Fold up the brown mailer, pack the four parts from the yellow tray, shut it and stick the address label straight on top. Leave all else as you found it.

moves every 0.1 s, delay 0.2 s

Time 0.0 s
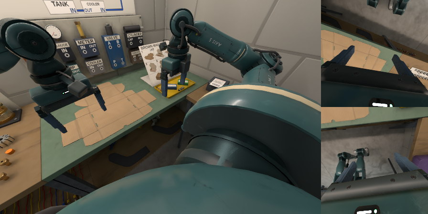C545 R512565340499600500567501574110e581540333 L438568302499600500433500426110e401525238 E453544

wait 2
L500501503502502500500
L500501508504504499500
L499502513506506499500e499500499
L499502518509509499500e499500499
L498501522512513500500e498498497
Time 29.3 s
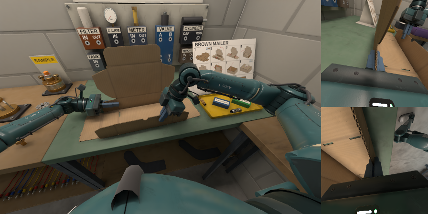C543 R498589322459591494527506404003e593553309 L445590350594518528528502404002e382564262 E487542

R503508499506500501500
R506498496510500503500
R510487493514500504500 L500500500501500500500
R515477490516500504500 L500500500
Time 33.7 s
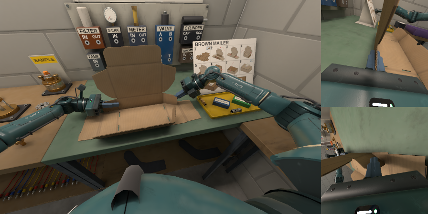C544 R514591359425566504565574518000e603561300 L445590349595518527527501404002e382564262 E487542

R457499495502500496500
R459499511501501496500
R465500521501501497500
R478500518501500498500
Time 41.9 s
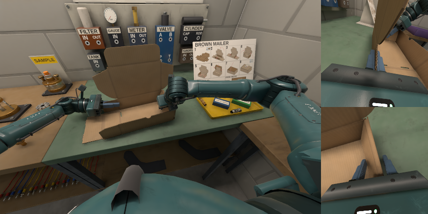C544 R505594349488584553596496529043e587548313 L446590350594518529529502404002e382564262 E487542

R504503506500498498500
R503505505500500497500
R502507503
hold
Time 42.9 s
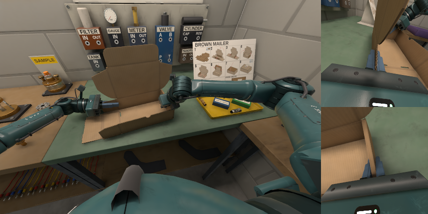C543 R506595351482583552593498535010e590548311 L444590350594518530530502405002e382564262 E487542

R502506502501503494500 L462493489
L452490487
L454489486502501501500
L469486484509506507500
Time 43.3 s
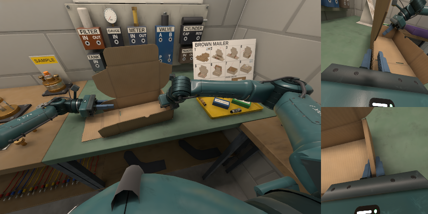C543 R505595351482583552594498535009e590548311 L437589347594518527528502404019e380563259 E487542

L486483483516511514500e490480492
L498480482520514518500
R502505501 L502481482521514520500
R501504500501504494500 L508483481522515520500
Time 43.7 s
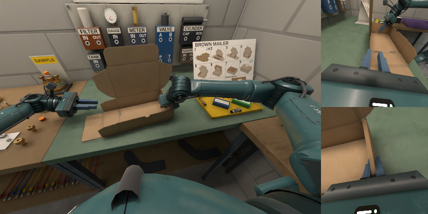C543 R505594351482583552594498535009e590548311 L423582340594525523519516403019e375557254 E487542

R500504500 L515486479522515520500
R499504500500504494500 L526492475522515520500
R499503499500505494500 L535496473522515519500
R498503498500505494500 L541498472522515519500
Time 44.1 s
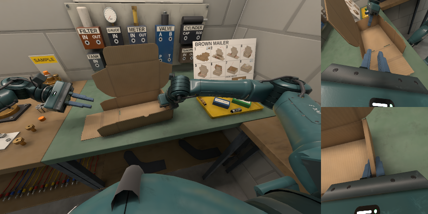C543 R505594351483583553594498533010e589548312 L427574331587547514489548413019e371549249 E487542

R498504499500505495500 L541499473522515519500
R499505499500505495500 L541500474522515520500e499486500
R498505499 L543502476521514519500e503485508
R499505499500504494500 L546510483518512516500
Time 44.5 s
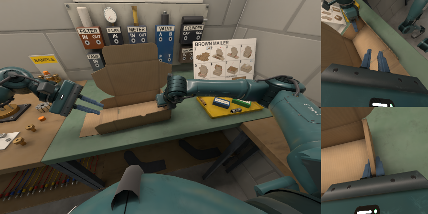C543 R503594350486583554596498528009e586548313 L443573320574566515455564438019e369545245 E487542

R499505499 L551519491515511514500
R500506499500503494500 L554525498513509512500
L555527502511508510500
R501506500 L545523509508505506500
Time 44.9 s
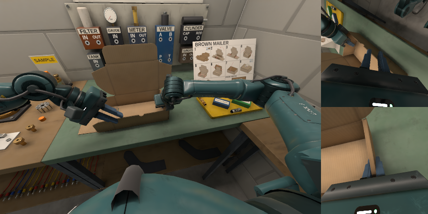C543 R502594349488583554597498524009e584549314 L463577313559578522430563466019e373541253 E487542

L532517517504502503500e527502532
L515509519
R502506500 L502503518
L496501515
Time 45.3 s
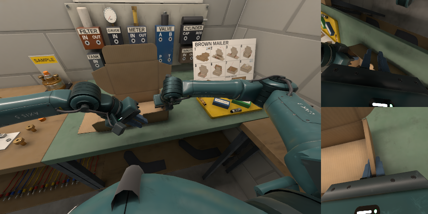C543 R502594349488583554597498524009e583549315 L482587316552581527421558480019e385542271 E487542

L496500513
L498500510
L498500506
L498500505501500500500
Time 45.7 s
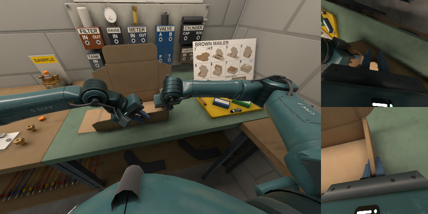C543 R502594349488583554597498524009e583549314 L483588322552581528421558480019e387542273 E487542

hold
hold
R502511498500501494504
R502516498
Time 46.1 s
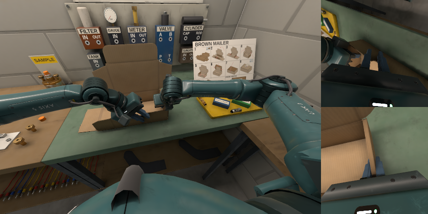C543 R502594350489583554597498523009e583549315 L482587323552581527421558481019e387542274 E487542

R502520498 L499501504
R502524498
R502527498
R502528498 L499501503
L500500502
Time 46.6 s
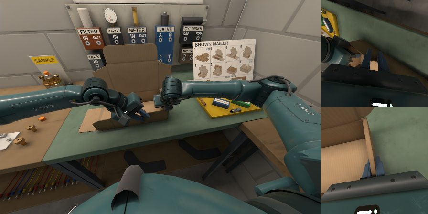C543 R502595350489583555597498523010e583549315 L482588324552581527420558481019e387542274 E487542

R502525498 L500500500
R502516498 L502501491
R502508498 L504501483
R502506498 L503500487
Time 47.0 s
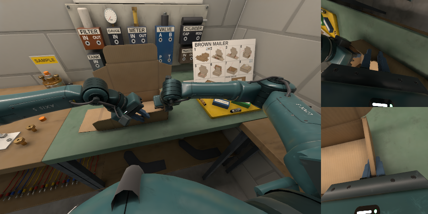C543 R502595350489582556597498523010e583550315 L482587324552581528421558481019e387542274 E487542

L501500495
hold
R502506499498500495500
hold
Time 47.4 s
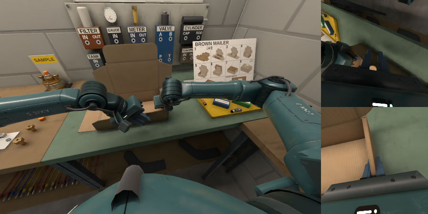C543 R502595349489583555597497522010e583549315 L484587318552581528421558481019e387542273 E487542

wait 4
L500501501
hold
hold
hold
R502506499498500495490 L476501497497501501480
L452503493495503502500
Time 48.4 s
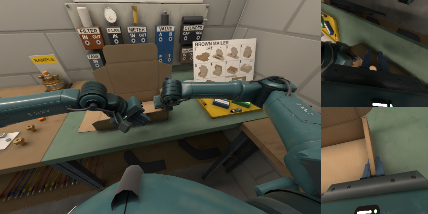C543 R502595349489583555597497523010e583549315 L484588318552581528421558481019e387542273 E487542

L441503491495504502500
L441504490495504502500e472498459
Re493497503 L441504491495503503500
L442504493495503503500
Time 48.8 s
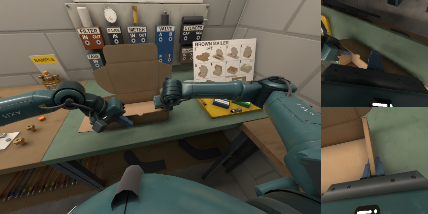C543 R502595349489583555597498523010e583549314 L465588315551583521419555481000e378543262 E487542

L448504497495503502500
L453505502496503502500
L467503516
L481502530499501501500
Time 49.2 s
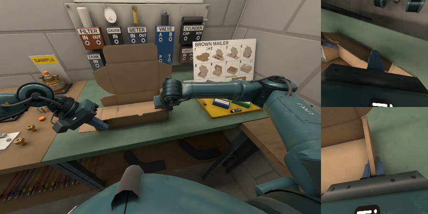C543 R502595349489583555597498523010e583549315 L441590312549586513416551481000e370542246 E487542

L498501537
L510501538
L523501532500499500500
L532501523
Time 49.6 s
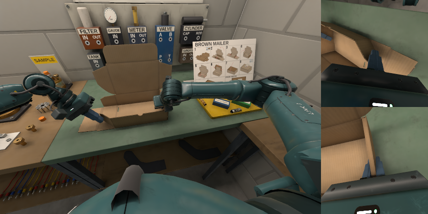C543 R502595349489583555597498522010e583549315 L435591324549587510415550481000e372543251 E487542

L538500510e516497524
L539500498e512495517
L535500485
L529500477
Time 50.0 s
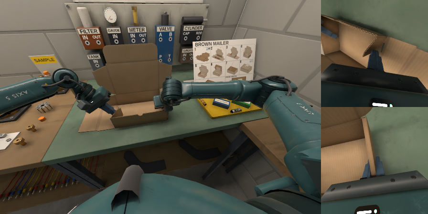C543 R502595349489583555597498522010e583549315 L449591332549587510415550481000e379543264 E487542

L518500481
L503499493
L480496509
L459491524500500499500
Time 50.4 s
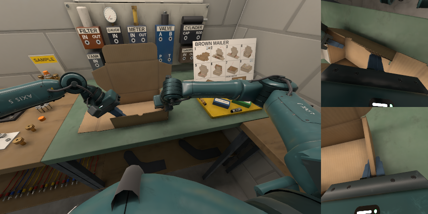C543 R502595349489583555597498524010e583549314 L459590325549587512416550481000e380542265 E487542

L446490529503498495500
L444494526507496490500
L442497524510494487500e484511473
L445499525512493487500
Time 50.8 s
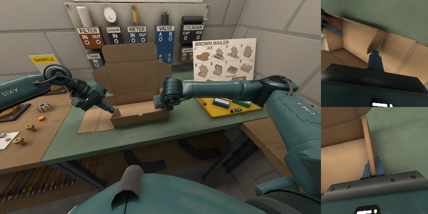C543 R502595349488583555597498524010e583549314 L442586334553584515418555481000e378542262 E487542

L453503534511493488500
L463508543509494489500
L486511545506496492500
L506512537504497496500
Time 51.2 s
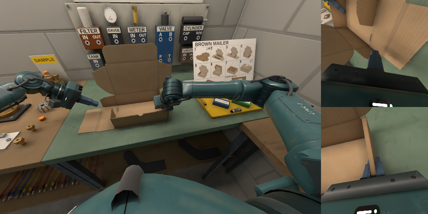C543 R502595349488583555597498523010e583549315 L420587346565569533432572484000e373548254 E487542

L521508514
L526503488501499501500
L528501473500499503500
L530500470500500504500e487490481
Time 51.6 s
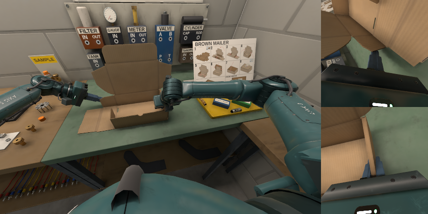C543 R502595349488583555597498524010e583549314 L422590356567563538437576485000e379554262 E487542

L535500478500500504500
L540500489499500504500
L541501503499500505500
L537500517499499505500
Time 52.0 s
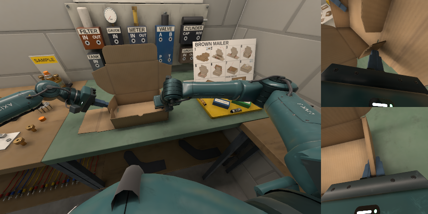C543 R502595349488583555597498524010e583549314 L436591346563567540433572485000e374551255 E487542

L529501529500499504500
L520501535500500503500
L509500526
L499498509
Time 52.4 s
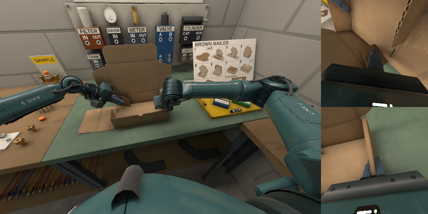C543 R502595349489583555597498523010e583549314 L450591355558571540428567483000e381549266 E487542

L486490484
L475480463500500501500e471486466
R500505498499498498500 L463475458496502503500e471480463
R500505498498498500500 L456475463491505505500
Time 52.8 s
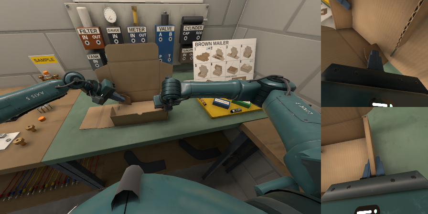C544 R502595350491583555598497521010e582549315 L448588354557572539427567484000e383548268 E487542

R500505498498498503500 L449475470487508508500
R500505498497498507500 L445476476485510509500
R500505499497499510500 L440482478487509506500
R500505499496499511500 L440493480491506502500
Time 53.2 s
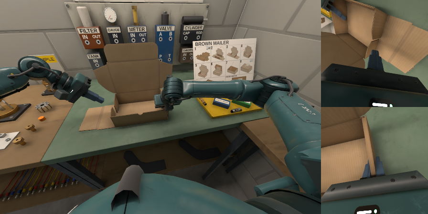C543 R502595350487583554598501522009e584549314 L429577339553581525420558481000e374540256 E487542

R499505498497499509500 L442505482496503498500
R499505498497499507500 L448517485499501495500e490508479
R499505498498499504500 L467533491500500496500e493510486
L487542496
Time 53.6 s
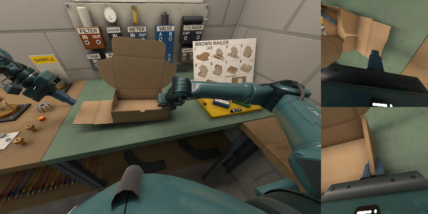C543 R502595350475582551596515522009e590551311 L405575331554583512419555481000e372539251 E487542

L502543500
L511534502500500500500
L520522504
L523511505
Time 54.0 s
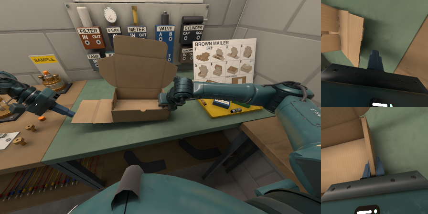C543 R502595349473582551596518522009e592551310 L400592329556582512420557481000e370544248 E487542

L516504504
hold
hold
hold
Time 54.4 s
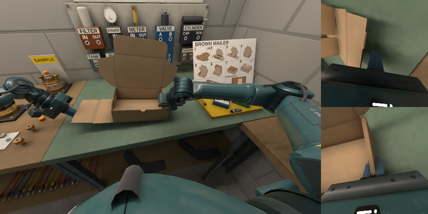C543 R502595349473582551596518522009e592551310 L407596331556582513420557482000e371546250 E487542

hold
R499505499499500497500 L506489500501499503540
R499505499500500492500 L513478500503497506540
R499505499501500489500 L516472502505497503540
R500505499501500487500 L518472504506497497540
R500505499501500487500 L521475505506496494540
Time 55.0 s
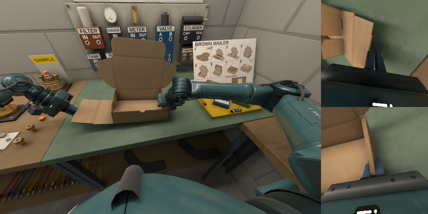C543 R502595349478583552597513522009e589551311 L410592331552584515418554481010e371544249 E487542

R501505499501500489500 L525479506506496494540
R502505499500500493500 L529484507506496495535e500496501
L533488508507496496500e501497502
L535494508506496496500e501497504
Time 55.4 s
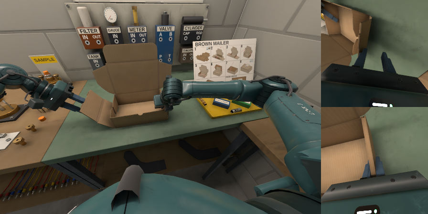C543 R502595349489583554597499522009e583549314 L419581333556579525422560482046e370543247 E487542

L535498507506496496500e504500507
L533500507506496498500
L530503507505496500500
L527506506504496501500
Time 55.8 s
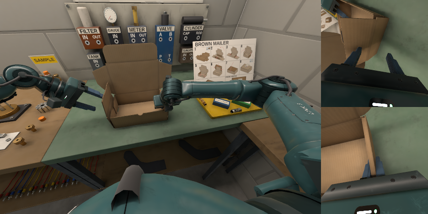C543 R502595349489583554597498523009e583549315 L433578336558573536427566483072e370541248 E487542

L523509505503497502500
L519512504503496507500
L515513503504495513500
L510513502504495519500
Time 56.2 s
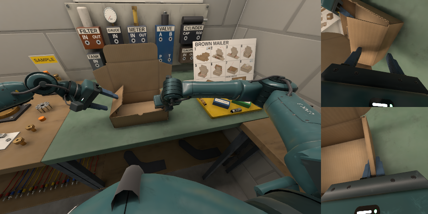C543 R502595349489583554597498522009e583549314 L444580339554571544427566483072e372542253 E487542

L506513501504495524500
L502512502504495526500
L499512502503496527500
L496513502501498525500
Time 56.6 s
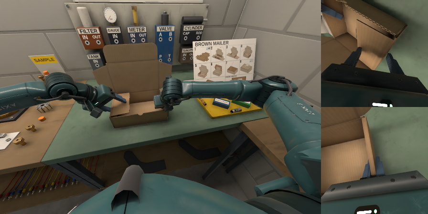C543 R502595349489583554597498522009e583549315 L449585340532579552414547481072e377537260 E487542

L494512502500499523500e522488523
L492511502498499519500e520489519
L490511502497500516500
L490510502497500511500
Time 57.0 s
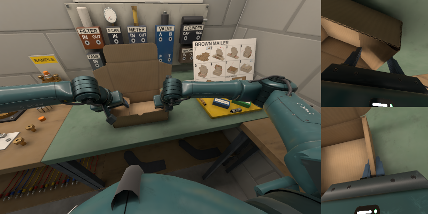C543 R502595349489583554597498522010e583549315 L448589340500583555403515478072e386532271 E487542

L491508502498500508500
L494505502
hold
hold
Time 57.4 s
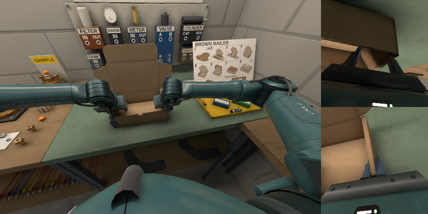C543 R502595349489583554597498522010e583549315 L445593341485584552403496478072e390530275 E487542

hold
L498502502500500501460
L497503503500500501460
L496504503500500501460
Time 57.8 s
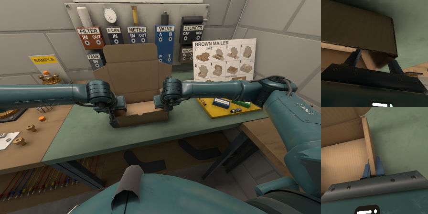C543 R502595349489583554597498522010e583549315 L444593341484584552403495478072e390530275 E487542

L496504503500500501460
L497503503500499501460
L497503503500499501460
L496504502499500501465
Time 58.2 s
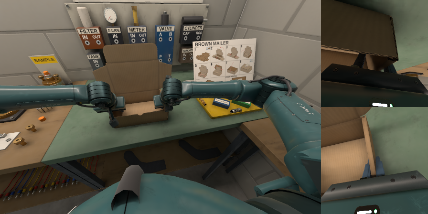C543 R502595349489583554597498522010e583549315 L443595342484584552403494478039e390531275 E487542

R503505500
L496506500499499503500
hold
hold
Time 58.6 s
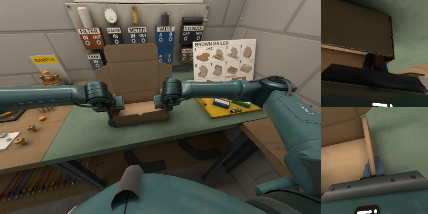C543 R502595350490583554598498522010e583549315 L442595343486584553402497479009e389531274 E487542

L501512500498498505497
L501517500
L501521500
L501525500498498504504
L501527500
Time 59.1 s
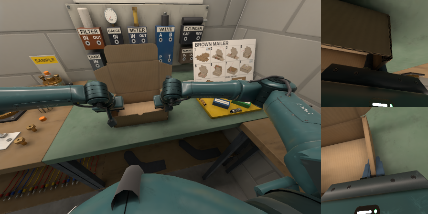C543 R502596350490583554598498522010e583549315 L442595343486584553402497479009e389532275 E487542

L501527500
L501526500
L501524500
L501515500
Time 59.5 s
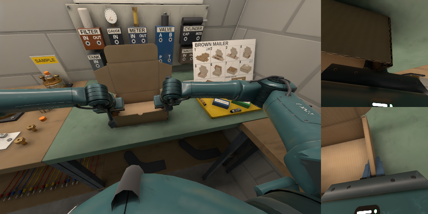C543 R502596350490583554598498522010e583549315 L442596343486583554402497480010e389533275 E487542

L501507500
L501505500
hold
hold
